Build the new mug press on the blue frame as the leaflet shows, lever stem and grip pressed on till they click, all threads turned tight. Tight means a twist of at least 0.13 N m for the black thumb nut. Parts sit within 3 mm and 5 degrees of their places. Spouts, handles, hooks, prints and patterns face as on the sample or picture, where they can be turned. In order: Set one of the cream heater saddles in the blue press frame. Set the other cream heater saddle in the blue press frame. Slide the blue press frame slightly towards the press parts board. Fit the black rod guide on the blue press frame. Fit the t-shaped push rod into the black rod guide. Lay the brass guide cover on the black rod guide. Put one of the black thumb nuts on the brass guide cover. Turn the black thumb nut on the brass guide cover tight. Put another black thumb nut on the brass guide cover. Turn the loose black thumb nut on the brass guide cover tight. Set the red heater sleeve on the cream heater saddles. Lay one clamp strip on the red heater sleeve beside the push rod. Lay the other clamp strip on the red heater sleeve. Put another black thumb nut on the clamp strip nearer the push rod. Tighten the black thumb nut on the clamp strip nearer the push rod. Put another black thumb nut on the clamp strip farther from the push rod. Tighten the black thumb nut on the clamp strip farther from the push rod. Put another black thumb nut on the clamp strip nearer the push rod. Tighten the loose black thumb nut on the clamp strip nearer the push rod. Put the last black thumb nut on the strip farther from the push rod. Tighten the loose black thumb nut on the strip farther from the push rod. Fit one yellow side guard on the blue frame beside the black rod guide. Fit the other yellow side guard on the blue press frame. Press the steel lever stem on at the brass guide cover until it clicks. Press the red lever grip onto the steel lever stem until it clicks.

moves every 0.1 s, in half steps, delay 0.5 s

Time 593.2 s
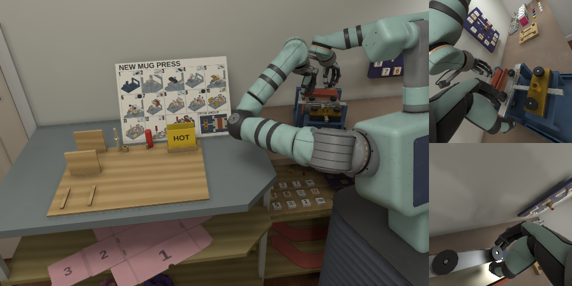C532 R612636570500600499582500557032t508517604i518562605m504562605e659572527 L579625526500600500434500424033t513483604i518437606m503438605e517626475

hold
R503496499
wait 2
R503480497 L491498524500480500500t500498500i500504500m500503500
R503462499502496501500 L478498552500460500500t500496500i500506500m500505500
R499462502502480501500 L473496563500452500500t500496500i500506500
R498472504500460500500 L473496569502448501500t500496500i500505500m500505500e519490520
R499480506500452500500 L472496571502448501500t500496500e526490525
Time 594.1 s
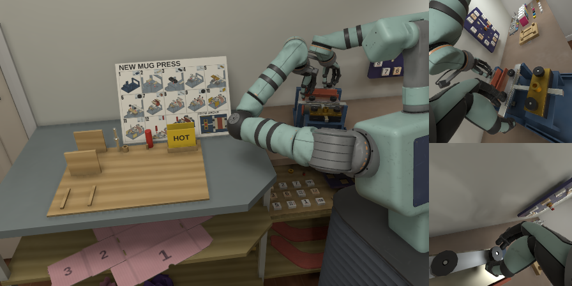C532 R613636571500600499582500557034t512516604i518562605m504563605e659572527 L579625526500600500434500424033t513483604i518437606m503438605e517626475

R499484506500452500500 L473496569502448501500t499500500m501500500
R496482509500454500500 L474496565502450501500t500494499i500505499m500502500
R495482511500458500500 L478496558504456502500t500499500i500501500m500501500
R497488505500476500500 L487496534504472502500t500495499i500504499
